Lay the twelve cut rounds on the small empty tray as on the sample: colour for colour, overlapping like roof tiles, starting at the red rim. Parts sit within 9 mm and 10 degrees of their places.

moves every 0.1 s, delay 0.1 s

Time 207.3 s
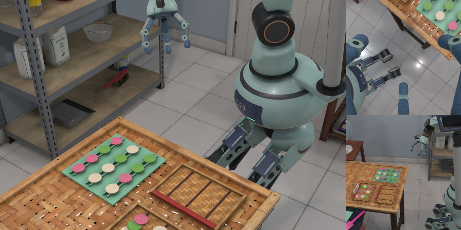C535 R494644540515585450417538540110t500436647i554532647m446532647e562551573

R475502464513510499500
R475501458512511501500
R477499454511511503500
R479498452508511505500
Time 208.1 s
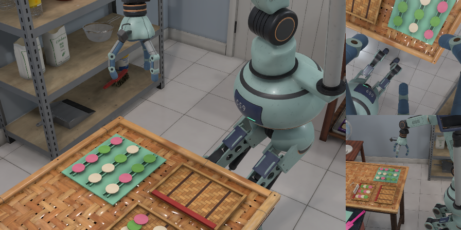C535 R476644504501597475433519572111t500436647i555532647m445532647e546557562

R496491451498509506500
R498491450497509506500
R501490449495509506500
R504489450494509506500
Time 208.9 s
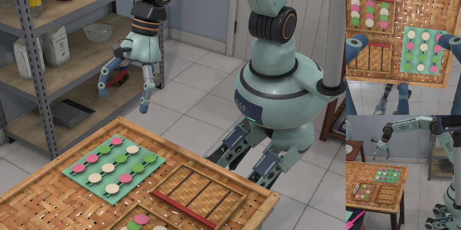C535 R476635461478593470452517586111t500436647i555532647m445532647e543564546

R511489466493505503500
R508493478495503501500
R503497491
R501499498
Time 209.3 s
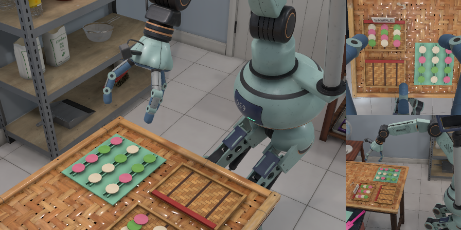C535 R480630445472589464459523588111t500436647i555532647m445532647e545566541

R500500500
hold
R499502501500500501500t500507500i495497500m505497500
R496508503501497502500t500513500i490494500m511494500
R492516504503493503500i489494500m511494500
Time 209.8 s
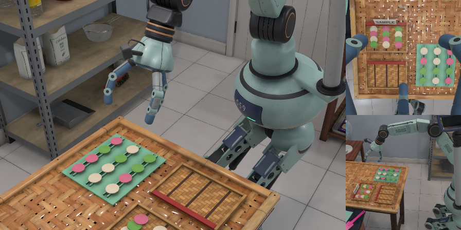C535 R480630445471588463459523588109t500437647i554532646m446532646e545566541

R488524505504490504500i489494500m511494500
R486529507504488504500t500503500i490494500m510494500
R485532508505486505500t500503500i490494500m510494500
R484534508505485506500t500505500i490494500m510494500
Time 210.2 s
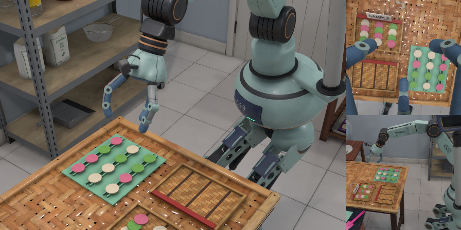C535 R475639447471589463446516582082t500449647i542524647m459524647e542568540

R484535508505485506500t500511500i490494500m509494500
R485536508505485506500t500512500i496497500m504497500
R485535508505485506500t500512500i496497500m504498500
R486536508505485506500t500503499i494496499m506496499
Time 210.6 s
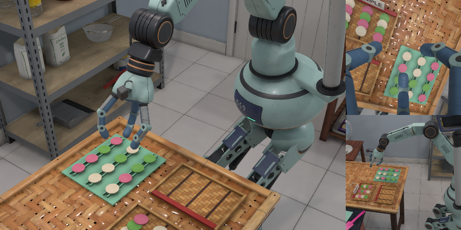C535 R469655451472589464427505568059t500459647i531518647m469518647e537572538

R486536507505485506500t500511497i482490494m518490494
R487536507505485506500t500505499i495497499m505497499
R487537507505485506500t500513497i490494496m510494496
R488536506505485506500t500497502i509506503m491505503
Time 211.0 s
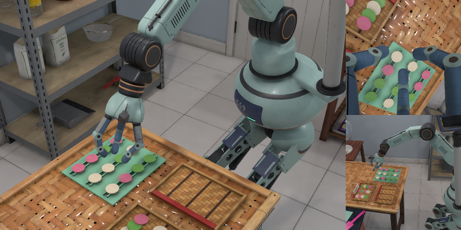C535 R462671454472589464414493550034t500469645i520511644m480511644e532577535

R490535505505486505500
R492532504505487505500t500493502
R495527502504489504500
R497522502503491503500
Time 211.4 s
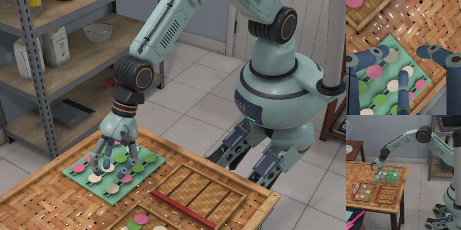C535 R458686456473590465406483530047t500467647i527516646m473515646e526584532

R498516501502494503500i501500500m499501500
R500512501501496502500
R500506500
hold
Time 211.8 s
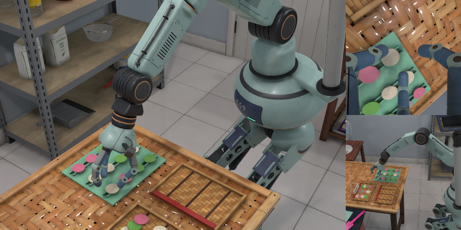C535 R457694456472590465404478519050t500467647i529517646m471517646e524588530

hold
hold
R500508500
R500516499
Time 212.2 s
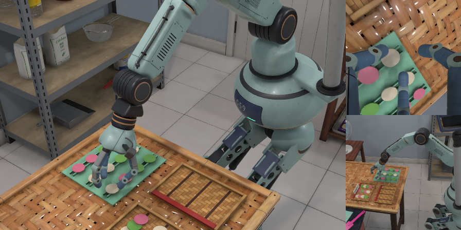C535 R457694457472590465404478519050t500467646i529517646m471517646e523588530

R499517499
R499512500
R500506501
hold
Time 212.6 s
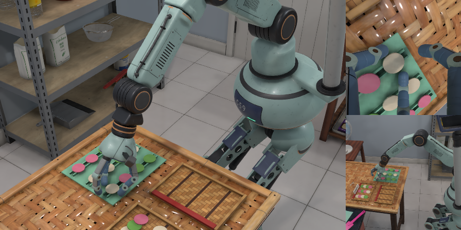C535 R457700456472590465404478519050t500467646i529517646m471517646e522592528

hold
Rt500504500i496498500m504498500
R500500500
Rt500504500i496498500m504498500
Rt500501500i499499500m501499500
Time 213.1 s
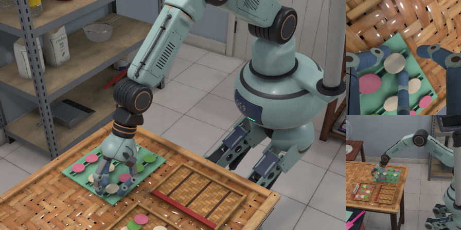C535 R457700456473590465404478519044t500470646i526515646m474515646e522592528

R500501500t500501500i499499500m501499500
R500500500i499499500m501499500
R500496500
R501491499
R507487498t500501500m501499500
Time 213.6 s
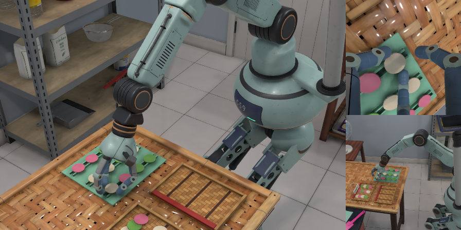C535 R457699456472590465404478519041t500471646i524514646m475515647e522592529

R514485496501500500500i499500500
R525485492
R534489488501500499500t500501500i499499500m502499500
R540492487
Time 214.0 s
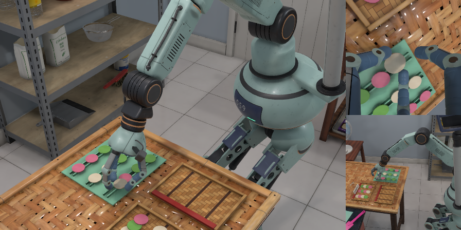C535 R465693454472590466404478519040t500472646i523514646m475515647e526587529

R543494486
R544496486t500502500i499500500m501498499
R545498485501500499500i499500500m501498499
R545500485
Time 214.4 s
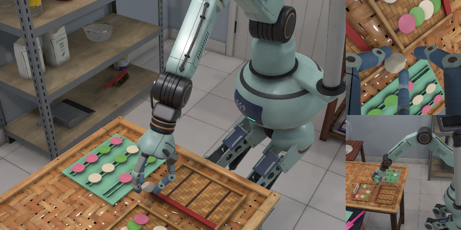C535 R484691448473590467404478519038t500472647i523513646m476514647e535581528

R544501486
R544502486501500499500
R544503486
R541505487
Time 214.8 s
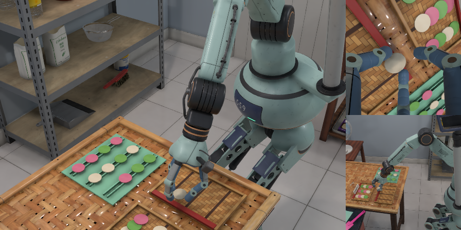C535 R503692442474591468404479519038t500472647i522513646m476514646e543579524

R537506488500499499500
R528507491
R518508495500500499500
R508506498
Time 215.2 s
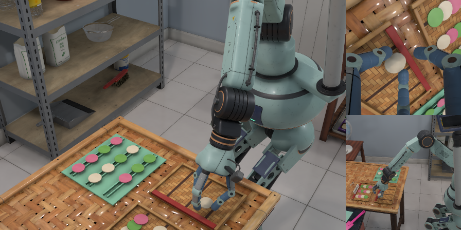C535 R518694437475591468404479518038t500472647i522513646m476514646e549579520

R503502499
hold
hold
R498507500
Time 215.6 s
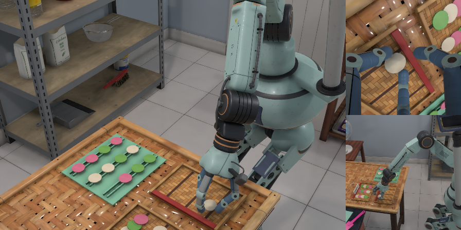C535 R519695437475591468404480518038t500472647i522513646m476514646e549580519

R498514499
R499514499
R500509500
R500504500m501499500
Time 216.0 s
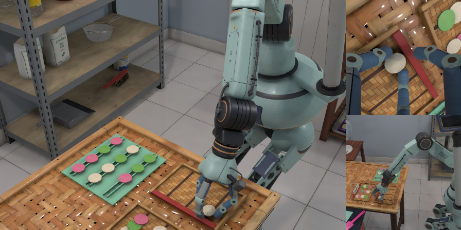C535 R518700436475591468404480518038t500473647i522513646m476514646e549582517

R500501500
hold
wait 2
Rt500499500m500500499
Rt500498500i502501500m498501500
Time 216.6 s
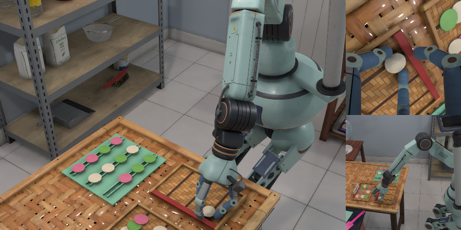C535 R519701436475591468404480518037t500473647i522513646m476514647e548583517

Rt500495500i504502500m496502500
Rt500493500i506503500m494503500
Rt500493500i505503500m496502500
hold
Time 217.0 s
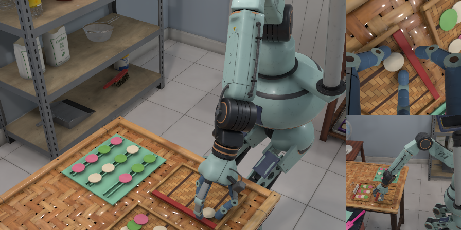C535 R518701436475591468404480518044t500470646i525515646m473516646e548583517

Rt500496500
hold
hold
R500498500i499499500m501499500
R500495500t500500501
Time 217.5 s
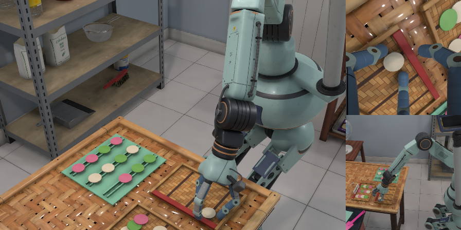C535 R518701436475591468404480518051t500465646i529517646m471517646e548583517

R496490502t500501500
R489485506
R479484511t500501500i501501500m499501500
R468486517t500501500
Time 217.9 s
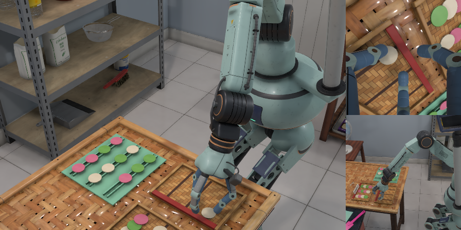C535 R515695438475591468404480518049t500466646i528516646m472516646e548580520

R461490521
R457493524
R456496525
R454498525
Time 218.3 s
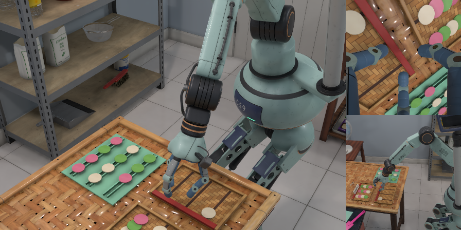C535 R498692448475591468404480518051t500466646i529517646m471517646e542577526

R454500525500500501500
R454501525
R456503524
R460505522
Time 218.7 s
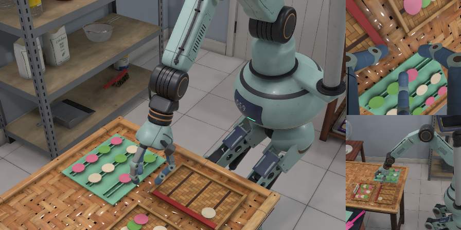C535 R478692458475591468404480518051t500466646i529517646m471517646e534578532

R466507519
R476508514
R486507508
R494503503
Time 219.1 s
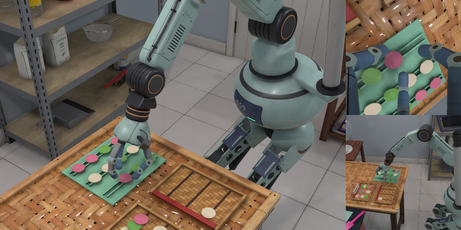C535 R465695466475591468404480518051t500466646i529517646m471517646e527581534

hold
hold
hold
R501507499
R501513500
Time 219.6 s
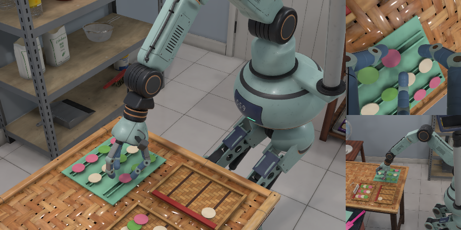C535 R464695466474591468404479518051t500466646i529517646m471517646e526582534

R500514500
R499510500
R500506500
hold
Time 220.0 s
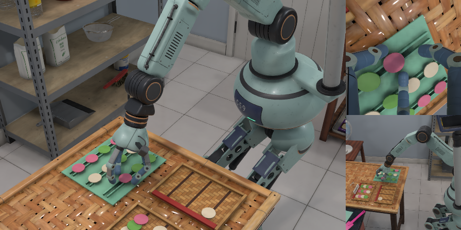C535 R464700466474591468404479518051t500466646i529517646m471517646e525585533

hold
Rt500504500i496498500m504498500
R500500500
Ri496498500
Ri500499500m501499500
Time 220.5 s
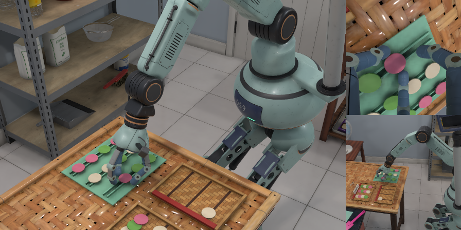C535 R465701466475591468404480518044t500470646i526515646m474515646e525585533

R500501500i499499500m501499500
R500500500t500502500i498499500m502498500
R500496500t500500501i499499500m501499500
R501491500i499499500m501499500
R506486497t500501500i499499500m502499500
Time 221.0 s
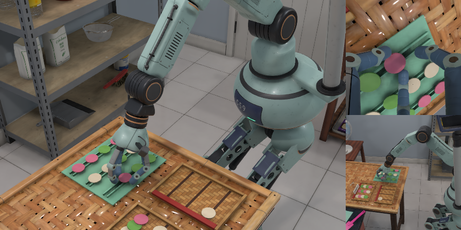C535 R465700466474591468404479518041t500471647i524514646m475515647e525585533

R514484493
R525486487t500502499
R535489483i499500500
R540492480m501498499
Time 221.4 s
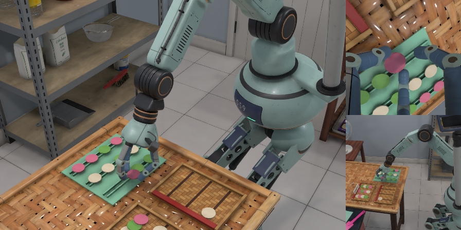C535 R473693462474591468404479518039t500471646i523513646m476515647e530580533

R543496479501500499500
R544499478
R545502478
R541503480
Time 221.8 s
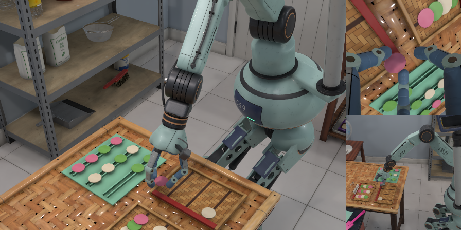C535 R492692453475592469404480518038t500472646i523513646m476514646e538577530

R537505483m501499500
R528508487
R518509491500500499500
R509505495
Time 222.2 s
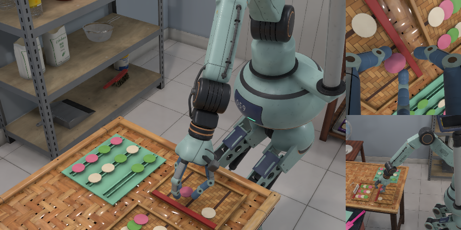C535 R506695446475592469404480518038t500472646i523513646m476514646e544577525

R503501499
hold
hold
R499508500
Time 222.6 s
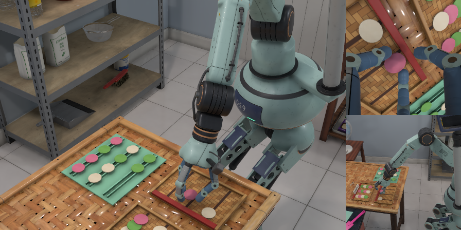C535 R507695445475592469404480518038t500472646i523513646m476514647e544578524

R499514500
R499514500
R499509500
R500505500
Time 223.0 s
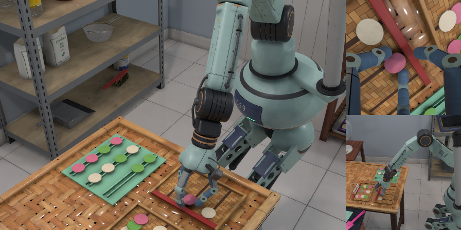C535 R507700445475592469404480518038t500472646i523513646m476514646e543580522

hold
hold
Rm502499499
Rm501499499
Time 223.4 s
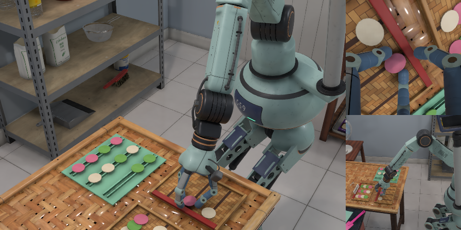C535 R507701445476592469404480518038t500472646i523513646m476514647e543581522

Rm500499500
Rt500499500i501501500m498501500
Rt500496500i503502500m497502500
Rt500495500i505503500m496502500
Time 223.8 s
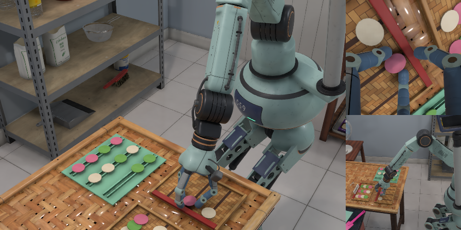C535 R507701445476592469404480518039t500472646i523513646m476514646e543581522

R500500500i504502500
Rt500496500
R500500500
Rt500497501
Rm499501500
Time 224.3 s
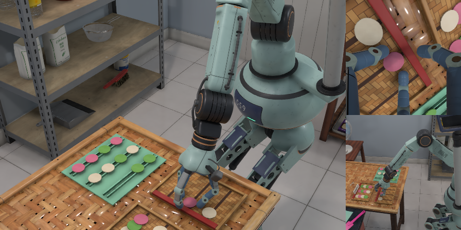C535 R507701445476592469404480518048t500467646i527516646m473516646e543581522

hold
R500497500
R499492501
R494487504t500501500i501501500m499500500
R488484510
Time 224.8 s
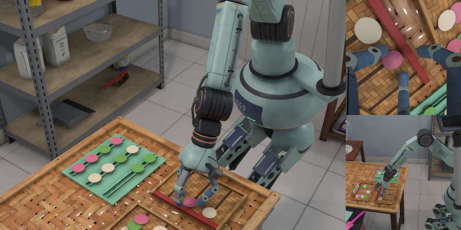C535 R507699446476592469404480518049t500466647i527516646m472517646e543580523

R480485517t500501500i502501500
R473489524
R467493529501501500500
R464495531
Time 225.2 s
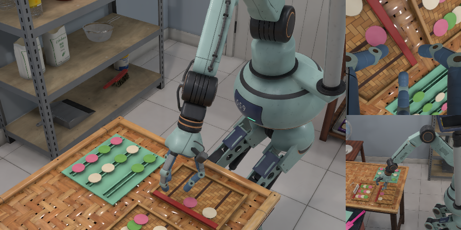C535 R497693454476592469404480518050t500467647i529517646m471517646e541576529

R463498532
R464501532
R466503530
R470504526
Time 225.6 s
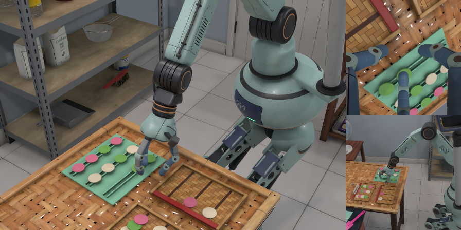C535 R481692468475592470404481519051t500467647i529517646m471517646e535574536

R477506519501500500500
R484508513
R493505507
R498502503
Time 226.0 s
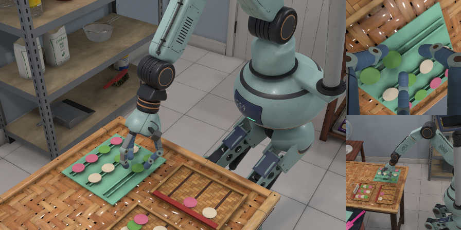C535 R472695476476592470404481519051t500467647i529517646m471517646e530576539

hold
hold
R500507499
R500513499
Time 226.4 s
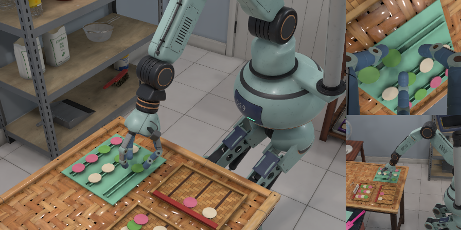C535 R472695476475592470404480519051t500467647i529517646m471517646e530576539

R500514500
R500511500
R501506500
R500502500
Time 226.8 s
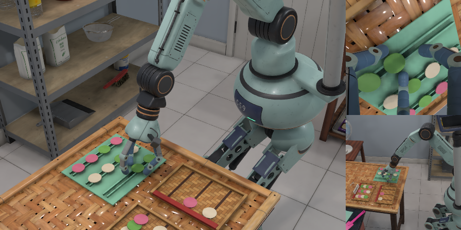C535 R472701476476592470404480518050t500467646i529517646m471517646e528579537

hold
hold
R500501500t500504500i496498500m504498500
hold
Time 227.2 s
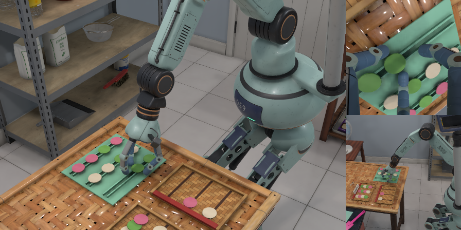C535 R472701476476592470404481519050t500468646i529517646m471517646e528579537

Ri496498500m504498500
Rt500501500i499499500m501499500
Rt500501500i499499500m501499500
R499500500
R499496500
